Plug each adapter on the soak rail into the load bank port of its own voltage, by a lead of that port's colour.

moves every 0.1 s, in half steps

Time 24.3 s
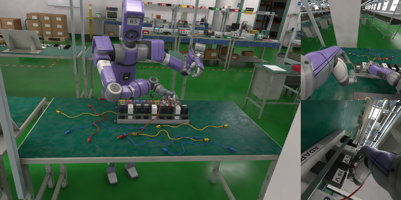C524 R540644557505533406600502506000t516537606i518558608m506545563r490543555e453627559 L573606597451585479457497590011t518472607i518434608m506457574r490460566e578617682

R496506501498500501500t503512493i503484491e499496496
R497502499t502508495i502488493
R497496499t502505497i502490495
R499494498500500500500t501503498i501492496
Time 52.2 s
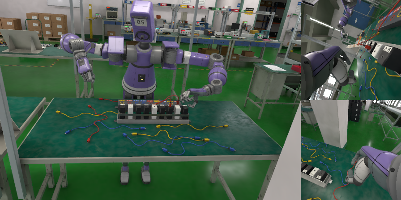C524 R429606543541590515513511401009t518530606i518564608m506543574r490540566e368571624 L560633541455571447588546487012t517472606i518435608m506456574r490460566e619587628

L492498477510492501500
L487498463516488502500
L484498453523484502500
L480498448524482501500
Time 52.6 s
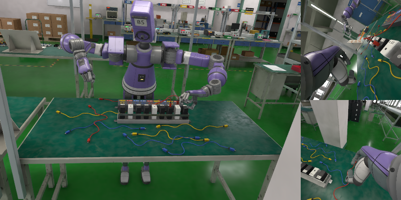C524 R429606543541590515513511401009t518530606i518564608m506543574r490540566e368571624 L557633532459578453588548503012t517472606i518435608m506456574r490460566e618587622

L480500444526480500500
L478502440529478500500
L478504440529478500500
L478504440526476500500
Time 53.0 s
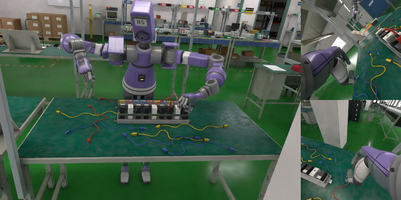C524 R429606543541590515513511401009t518530606i518564608m506543574r490540566e368571624 L553634520466587465585545527012t517472606i518435608m506456574r490460566e614584609

L480506444525476498500
L480508444525476498500
L480510444526476500500e461468437
L480512444526476500500e455470436
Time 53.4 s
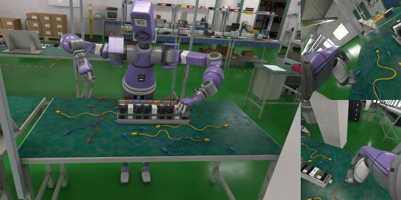C524 R429606543541590515513511401009t518530606i518564608m506543574r490540566e368571624 L548636508471593477578536550012t517472606i518435608m506456574r490460566e606579596

L480514444525476498500
L481518446524476496500
L481520446524476496500
L479524447525474498500
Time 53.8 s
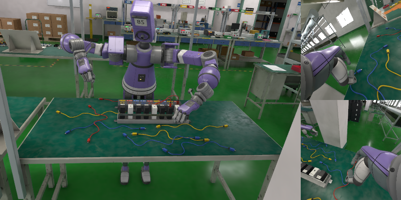C524 R429606543541590515513511401009t518530606i518564608m506543574r490540566e368571624 L544640496476597491568523570012t517472606i518435608m506456574r490460566e595574583

L480530448525474498500
L480536448522474497500
L480542448522474497500
L482554454519476497500e431548457
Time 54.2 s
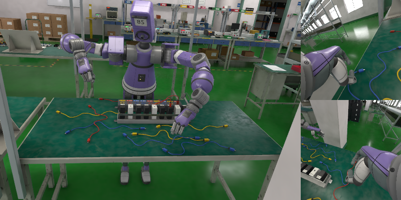C524 R429606543541590515513511401009t518530606i518564608m506543574r490540566e368571624 L540649485478597504553508584012t517472606i518435608m506456574r490460566e579577571

L481564460518478498500e428560463
L485564474513484498500e439558476
L487552484506490498500
L493538493
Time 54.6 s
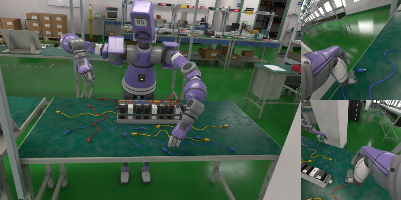C524 R429606543541590515513511401009t518530606i518564608m506543574r490540566e368571624 L537661480478597511544500590012t517472606i518435608m506456574r490460566e565589565

L497526499
L500512500
hold
L500500500
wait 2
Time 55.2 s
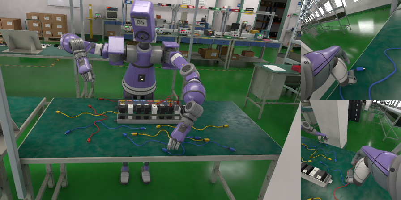C524 R429606543541590515513511401009t518530606i518564608m506543574r490540566e368571624 L537664480478597510544501590012t517472606i518435608m506456574r490460566e564592565

hold
hold
L492508503
L484516505502500499500
L480528506
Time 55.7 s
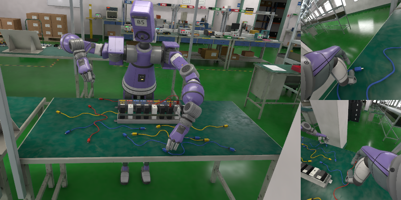C524 R429606543541590515513511401009t518530606i518564608m506543574r490540566e368571624 L534666481478597511544500590012t517472606i518435608m506456574r490460566e564593565

L478536507
L484536505
L492530503
L497520502
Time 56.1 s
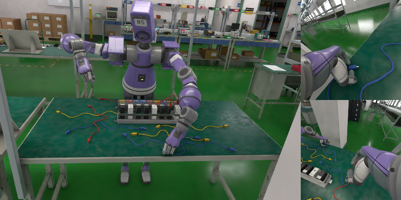C524 R429606543541590515513511401009t518530606i518564608m506543574r490540566e368571624 L532673482479597511544500590012t517472606i518435608m506456574r490460566e561597565

L498510501
hold
L500502500
Lt500497500i500503500
Lt500495500i500505500
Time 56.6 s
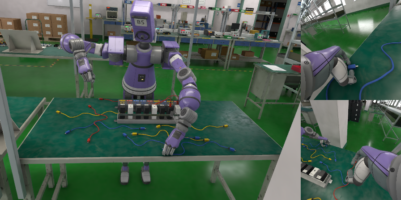C524 R429606543541590515513511401009t518530606i518564608m506543574r490540566e368571624 L532674482479597511544500590010t517471606i518436608m506456574r490460566e560598565

hold
Li501505500
Lt500498500i501505500
Li501505500
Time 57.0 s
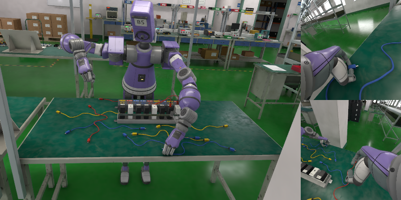C524 R429606543541590515513511401009t518530606i518564608m506543574r490540566e368571624 L531674482479597511544500590003t517467606i519442608m506456574r490460566e560598565

Lt500502500i500501500
Lt501495497i501506496m500500498r500500499
Lt501487493i502512492m500500497r500500497
Lt502482490i503516489m500500497
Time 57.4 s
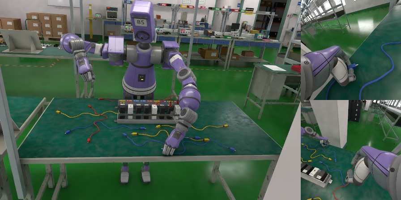C524 R429606543541590515513511401009t518530606i518564608m506543574r490540566e368571624 L531674482479597511544500590002t518466605i519443607m507456572r490460564e560599565

Lt501485492i503514491m500500497r500500497
Lt501488494i502512494m500500497r500500497
Lt500492497i501508497m500500497
Li501508496m500500497r500500497
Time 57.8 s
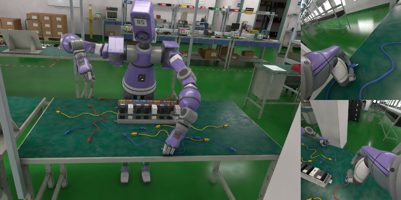C524 R429606543541590515513511401009t518530606i518564608m506543574r490540566e368571624 L532674482479597511544500590002t518466606i518443608m507456568r490460561e560598565

Lt500490495i502510494m500500497r500499497
Lt501488494i503512493m500500497
Lt501486493i503513492m500500497r500499498
Lt501484491i503515490m500500497r500499498
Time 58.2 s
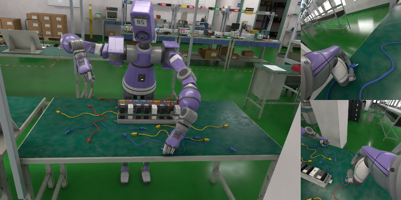C524 R429606543541590515513511401009t518530606i518564608m506543574r490540566e368571624 L532674482479597511544500590002t518466606i518443608m507456565r490458557e560598565

Lt502483490i504517489m500499498
Lt502482489r500499499
Lm500499499r500499499
L500500500
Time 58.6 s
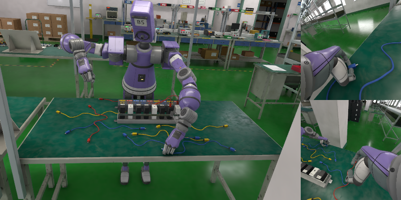C524 R429606543541590515513511401009t518530606i518564608m506543574r490540566e368571624 L532674482479597511544500590002t518466606i518443608m507455563r490457556e560598565

L501484502500502500500
L499464503t501484491i503516490
L500438507498502501500t500488493i502512492
L502422518497506502500t500492496i502508495m500500499r500499499e555428514
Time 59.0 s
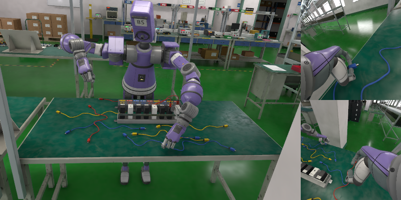C524 R429606543541590515513511401009t518530606i518564608m506543574r490540566e368571624 L532664483478597510545501589001t517465606i525444608m507455562r490457556e565591565

L503410529493510504500e566424524
L502406539489514505500t502492496i495508495
L502408551486518507500t502492496m500500501r500500501
L502416561486522507500t503490494i501511493r500501501
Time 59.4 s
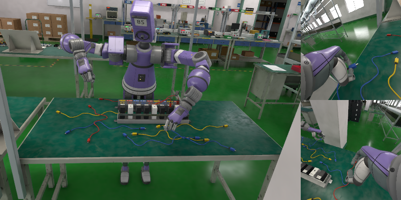C524 R429606543541590515513511401009t518530606i518564608m506543574r490540566e368571624 L532644493475597503555511583002t517466606i519443608m507455562r490456555e580574572

L500426562484524508500t502488493i502513492
L500434562481526510500t502486492i502514491
L503442563479526512500t502484491i501516489
L503446563479526512500t503482490i501517488
